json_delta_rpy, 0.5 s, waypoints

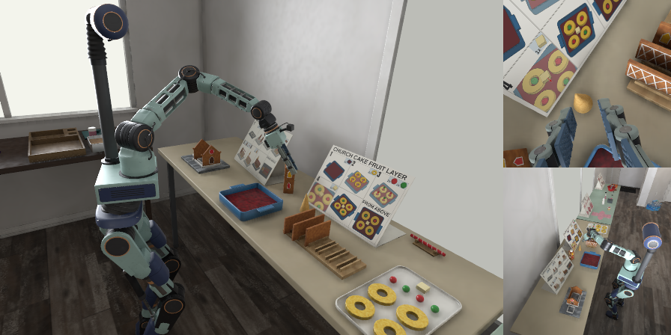R 656 -100 214, 46 -26 -85, -49 -87 0, 30. Base. Camera 111 -1244 731, 28 88 -38, 96 -29 3

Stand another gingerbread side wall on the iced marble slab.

{"arm": {"position": {"x": -1.7, "y": -140.3, "z": -2.8}, "rotation": {"roll": -0.6, "pitch": -2.4, "yaw": 22.1}}, "base": {"forward": -0.1, "left": 0.1, "turn_left": 0.0}}
